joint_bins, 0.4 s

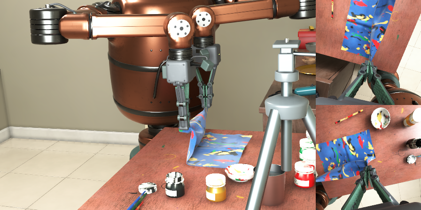R joints 84 65 -70 119 92 -86 26, 570 -199 111, 0 0 -100, 72 -70 0, 2. L joints 95 36 -75 131 91 -88 70, 411 -32 111, 0 1 -100, -70 -72 -1, 2. Torso joints 288. Camera 1716 -796 511, -88 40 -26, 43 90 -7

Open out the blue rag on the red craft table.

102 152 116 153 103 150 127 0 119 90 106 120 99 133 157 0 129
